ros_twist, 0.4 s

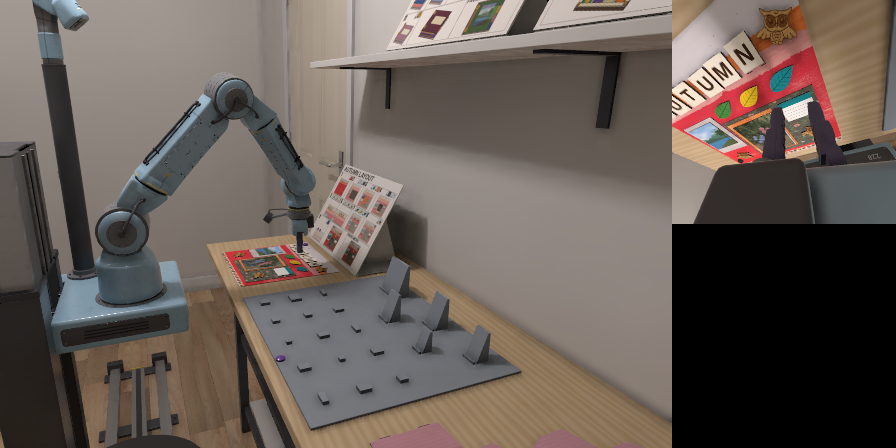R 529 76 81, 0 -1 -100, -27 -96 1, 24. Base. Camera 112 -1218 541, 37 89 -28, 92 -38 0

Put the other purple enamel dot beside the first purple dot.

twist: {linear: {x: -0.104, y: -0.245, z: 0.001}, angular: {x: 0.01, y: 0.01, z: 0.00}}
gripper: {position: 0.029}
cmd_vel: {linear: {x: 0.000, y: 0.000}, angular: {z: 0.000}}
